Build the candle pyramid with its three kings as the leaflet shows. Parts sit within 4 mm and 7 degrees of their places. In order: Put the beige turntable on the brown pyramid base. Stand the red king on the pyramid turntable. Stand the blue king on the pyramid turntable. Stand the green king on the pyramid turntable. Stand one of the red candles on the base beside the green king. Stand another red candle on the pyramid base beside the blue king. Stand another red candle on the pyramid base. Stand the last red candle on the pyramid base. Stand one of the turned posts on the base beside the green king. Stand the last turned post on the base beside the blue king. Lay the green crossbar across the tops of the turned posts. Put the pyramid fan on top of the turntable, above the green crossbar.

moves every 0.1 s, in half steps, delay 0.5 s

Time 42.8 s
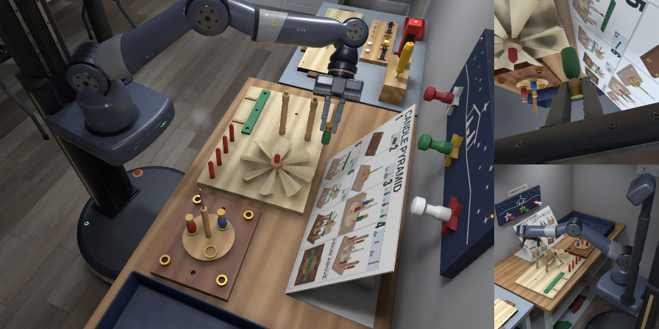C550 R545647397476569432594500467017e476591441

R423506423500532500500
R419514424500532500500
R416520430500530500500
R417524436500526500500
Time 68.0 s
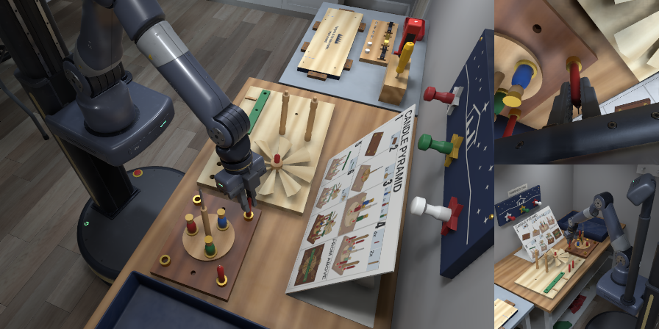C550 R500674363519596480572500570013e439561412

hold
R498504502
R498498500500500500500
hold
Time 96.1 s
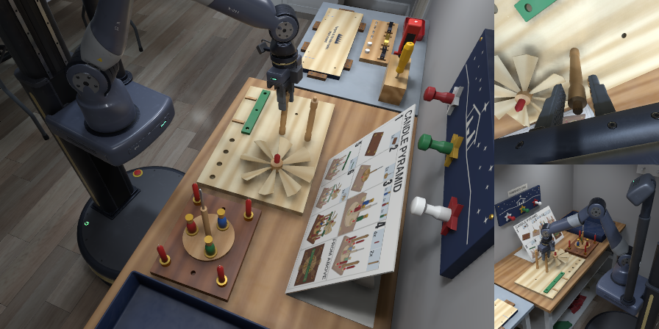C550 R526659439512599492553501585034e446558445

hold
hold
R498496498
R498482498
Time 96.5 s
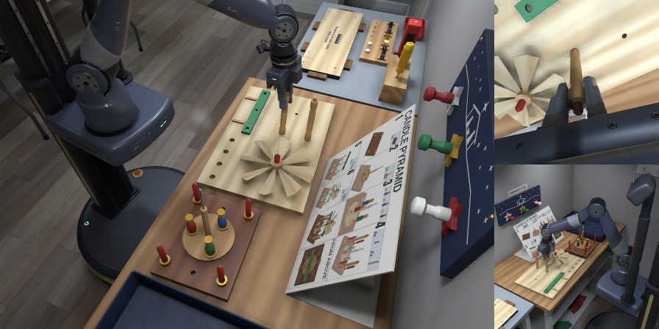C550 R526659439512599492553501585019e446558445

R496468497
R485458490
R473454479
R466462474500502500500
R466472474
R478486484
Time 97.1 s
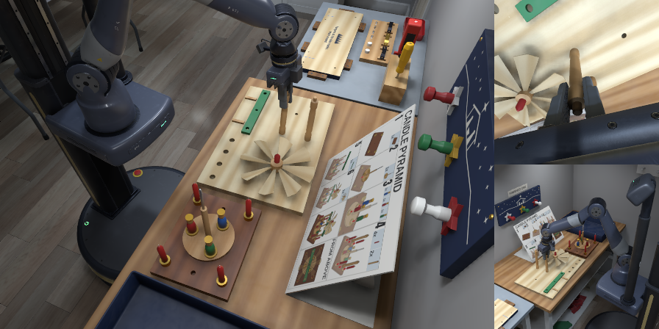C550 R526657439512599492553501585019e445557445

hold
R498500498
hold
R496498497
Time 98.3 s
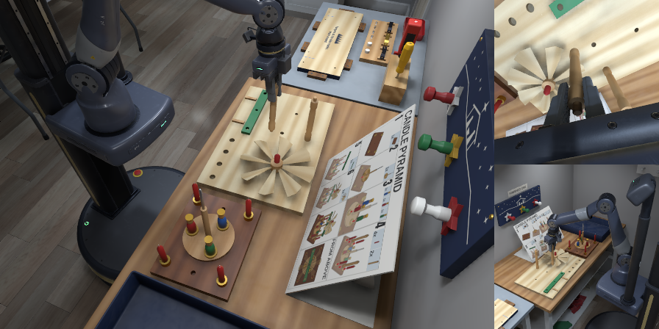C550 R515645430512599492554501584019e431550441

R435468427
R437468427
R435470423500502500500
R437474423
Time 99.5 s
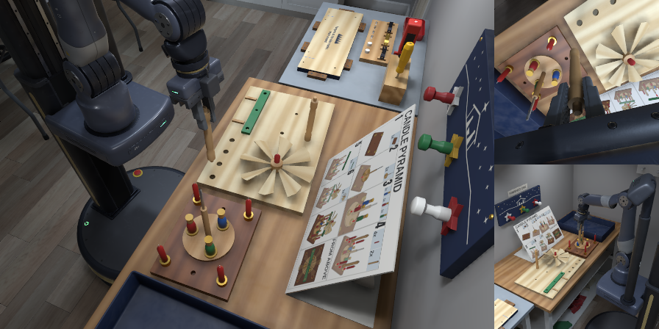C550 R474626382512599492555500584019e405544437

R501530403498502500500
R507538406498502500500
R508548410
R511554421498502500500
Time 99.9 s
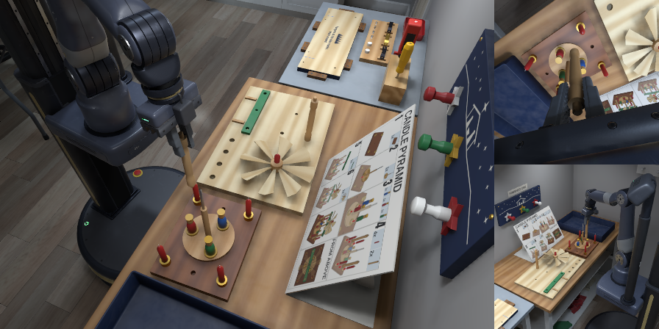C550 R466627358511599492556500583019e410546427

R510560439
R506560460
R503552478
R501538492
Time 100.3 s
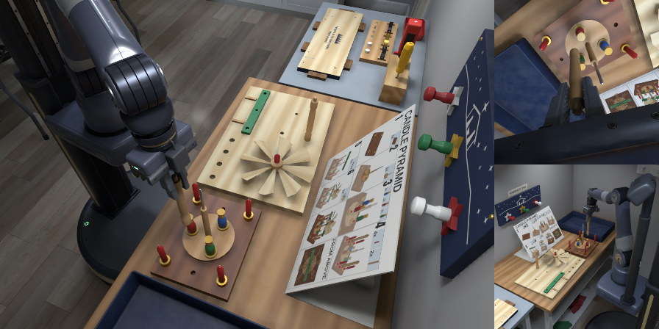C550 R467634340511599492557500582019e417553411

R500520500
hold
hold
hold
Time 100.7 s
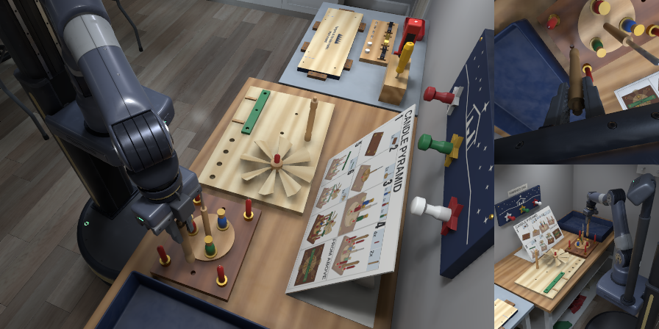C550 R469647328511599491558501581019e422559400

hold
hold
R500500502
R499500504
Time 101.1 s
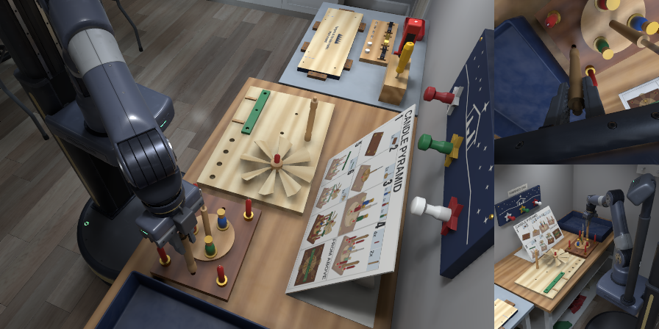C550 R469651327511599491558501581019e423560399

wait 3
R498500500
R496504499
R496508501
R496508501
R498508502
R498508502
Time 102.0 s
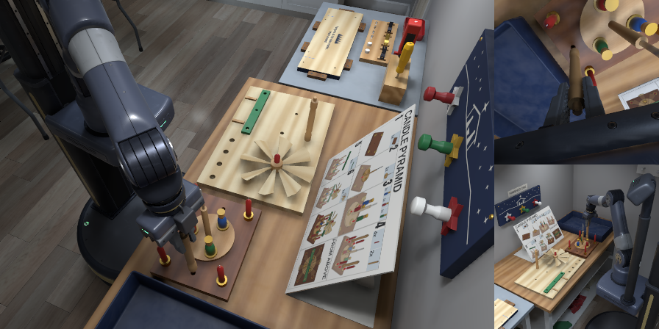C550 R469651328511599491558501581019e423560400

R500508502
R500508500
R500508500
R498508502
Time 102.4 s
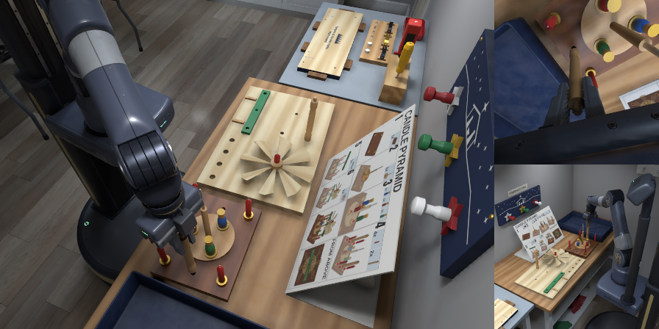C550 R468653327511599491558501581019e423560399

R498508502
R498508502
R500508502
R500508500
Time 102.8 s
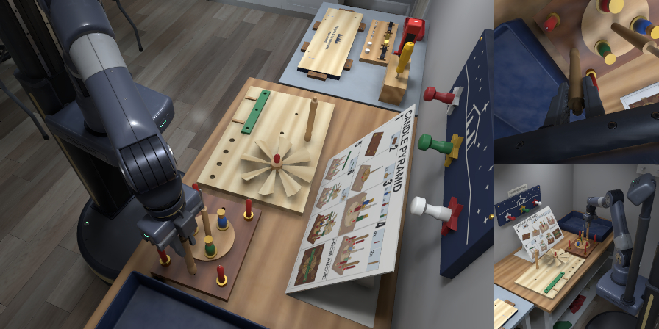C550 R468655327511599491558501581019e423561398

R498508500
hold
R498502502
hold
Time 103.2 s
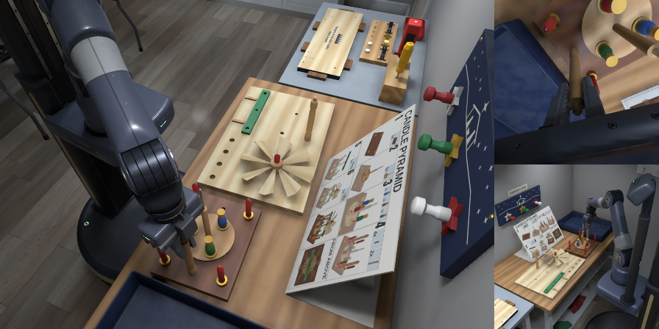C550 R468657327511599491558501581019e424561398

hold
R498502502500500502512
hold
hold
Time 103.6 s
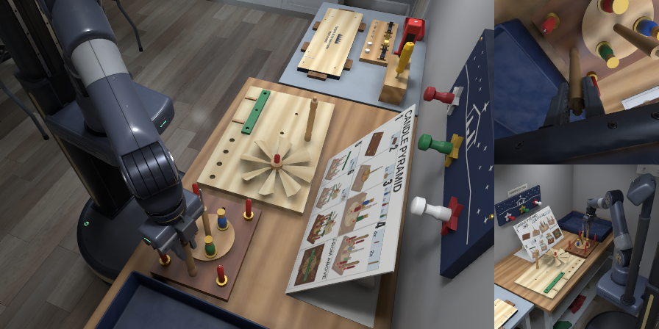C550 R468658327512599491558501581019e424562397

hold
R498488502
R495468503
R498442510
R505424517
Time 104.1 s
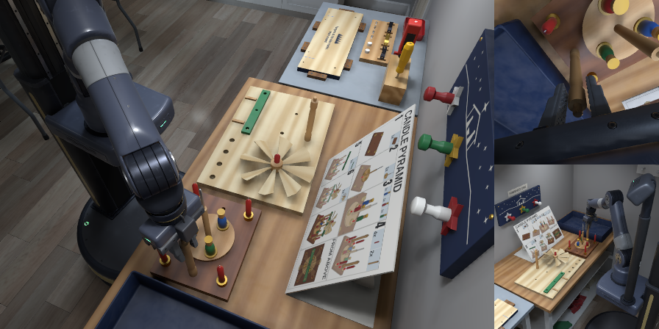C550 R468659327511599491558501581031e424562397

R523422532500500500503
R547436548
R565452563
R570466568
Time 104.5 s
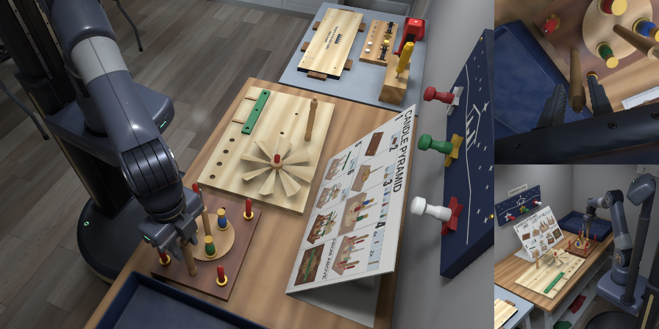C550 R468654328511599491558501581031e422560400

R574476572
R569484576
R568488584502498498500
R559492586
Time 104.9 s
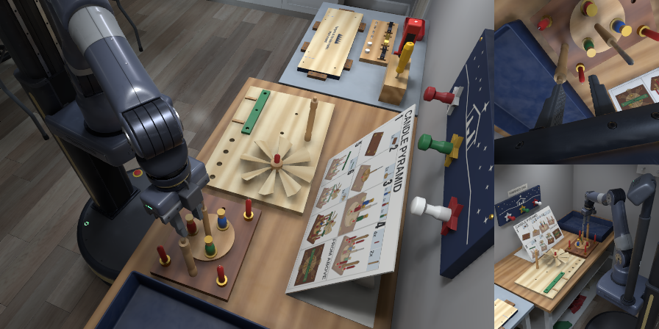C550 R475639336511599490558502581034e423555408

R552494591
R545496596
R541498596
R540502595
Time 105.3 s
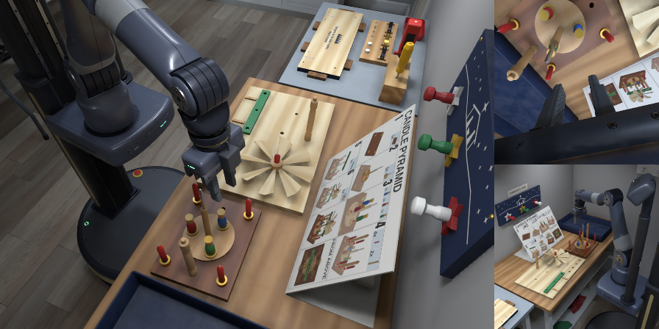C550 R491634352511599490558502581034e427554416

R542504594
R544508594
R550510593
R555510590
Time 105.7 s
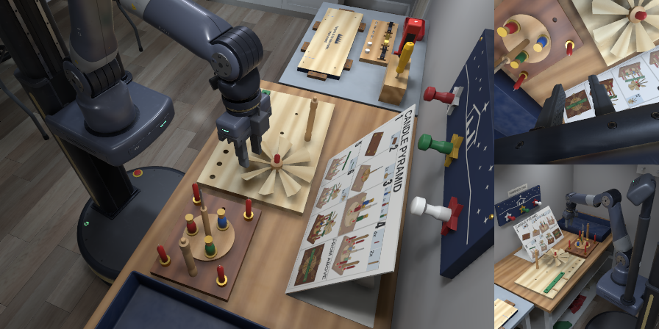C550 R503634373511599491558501582034e429552424

R557510586
R559510586500498500500
R559510584
R562512581
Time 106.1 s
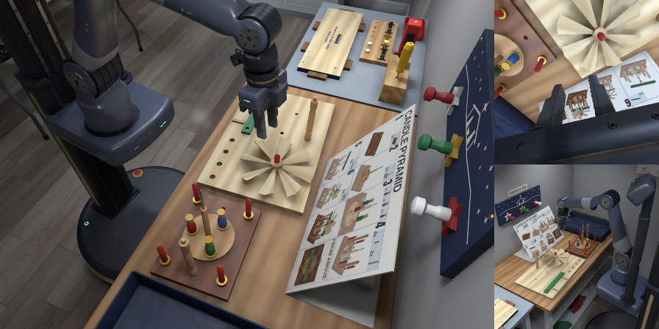C550 R512635394511599491558501582034e433552431

R562514579
R556514570
R547514558
R537514544
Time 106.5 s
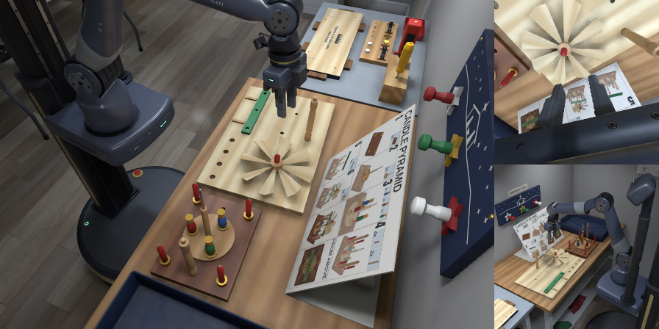C550 R525637413511599491557501582034e441556436

R522510528
R508504511
hold
hold
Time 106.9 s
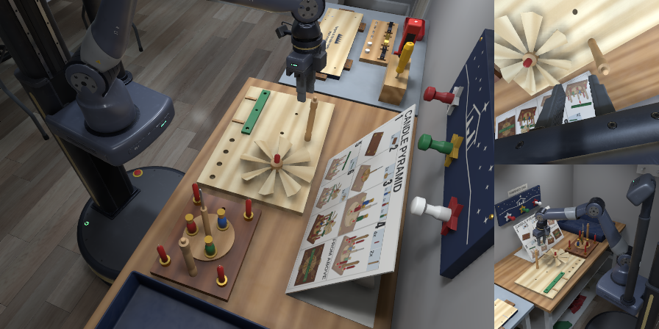C550 R539641429511599491557501582034e452563441

hold
hold
hold
R496498497
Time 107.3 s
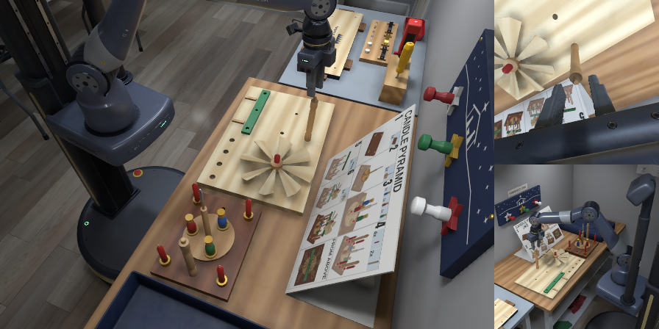C550 R543643434511599491557501582034e455565443

R495496495
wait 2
R498500500
R498504500
R500522498
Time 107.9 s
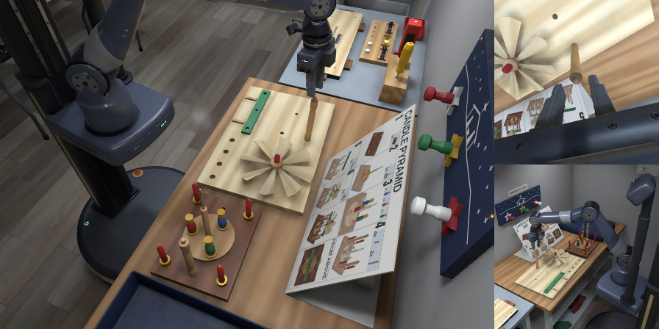C550 R543643434511599491557501582034e454565443

R501544494
R503556492
R503556494
R503546496
R501532496
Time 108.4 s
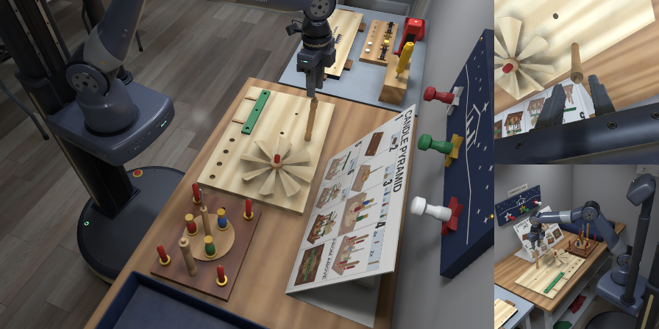C550 R543643434511599491557501582034e455565443

R501512496
R498502498
hold
R496498499500500498476
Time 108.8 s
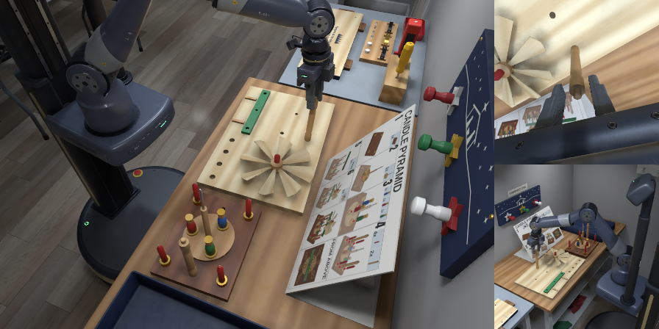C550 R544656433511599491557501582034e459569442

hold
hold
R498498500
hold
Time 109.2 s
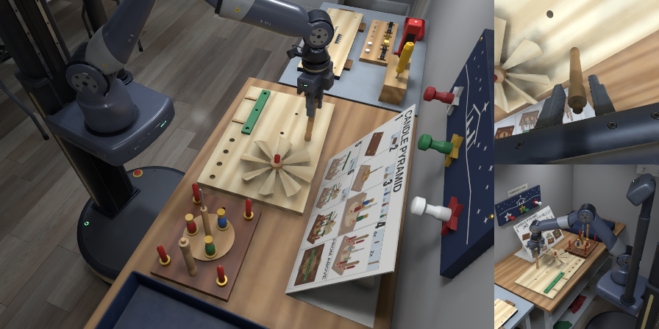C550 R545659432511599491557501582034e460570442

hold
R498496500
R498482500
R494466497
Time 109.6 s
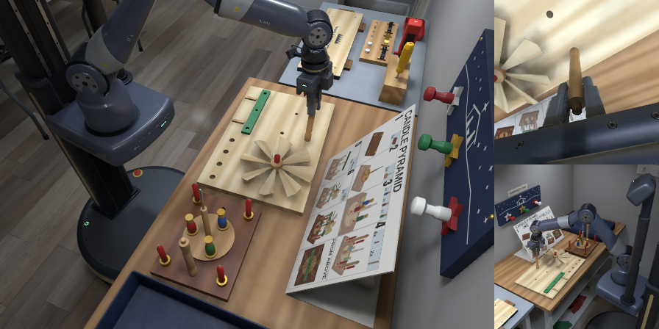C550 R545659432512599491557500582019e460569442

R483456489
R473452479
R465460476
R465472476
R476486484
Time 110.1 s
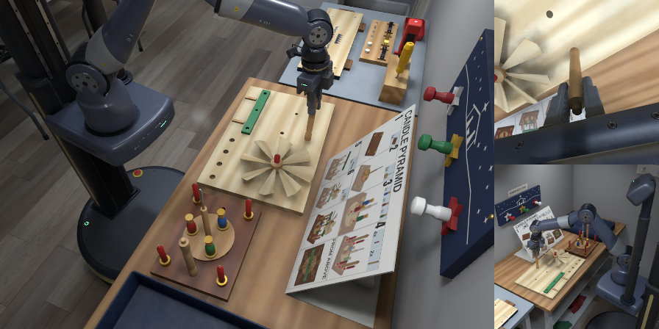C550 R545656433512599491557500582019e459568442

hold
R498498500
hold
hold
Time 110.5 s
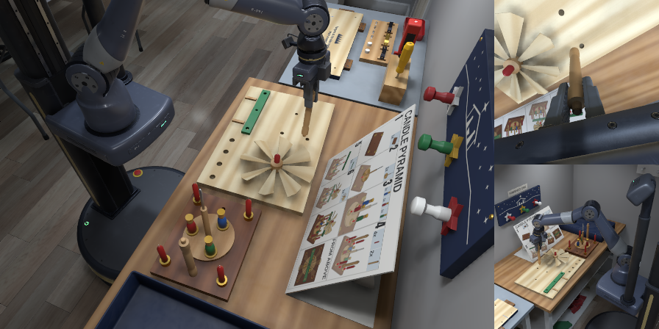C550 R539648429512599491557500582019e452563440

hold
R482490487
R466480474
R447470461
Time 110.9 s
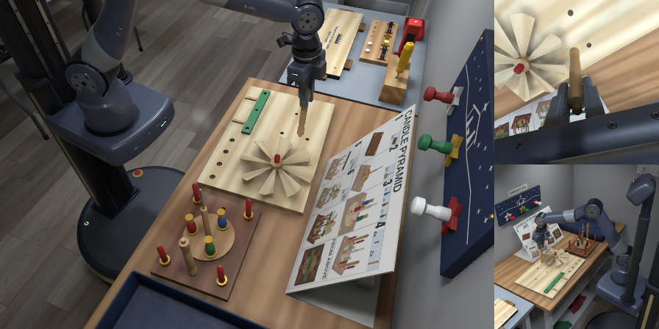C550 R538647427512599491557500582019e451562440

R433468451500502502500
R422470443500504502500
R421474437500504500500
R422476431500506500500
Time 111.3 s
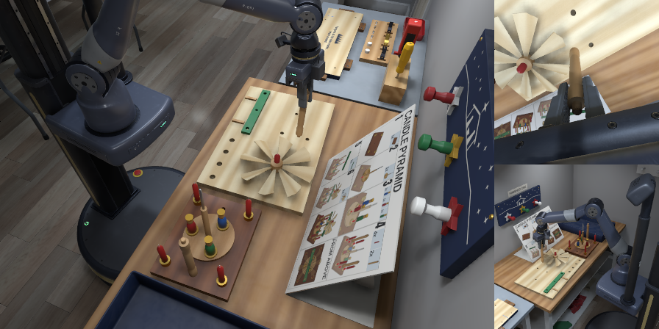C550 R534645425512599491557500582019e448560439

R426480430500506502500
R429490426500506502500
R432500420
R436512421498504500500
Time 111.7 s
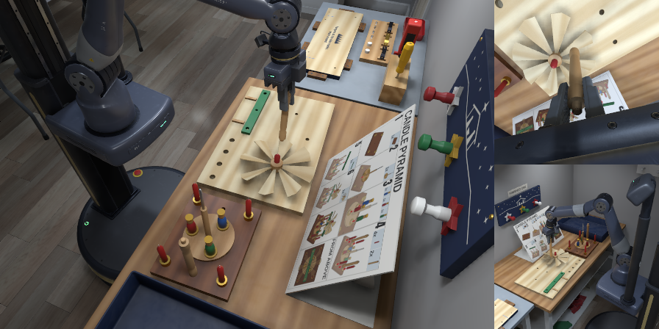C550 R519639413512599491558500581019e435552436

R438524421498504500500
R439532424498504500500
R441538424500504502500
R450538435
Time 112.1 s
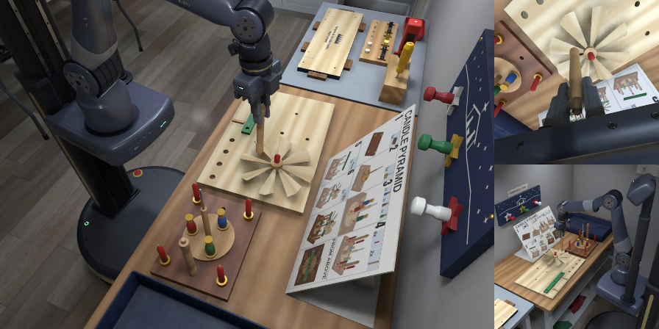C550 R504637396511599491562500579019e425549433

R458536447500502500500
R470530461498502500500
R478526472498502500500
R488514486
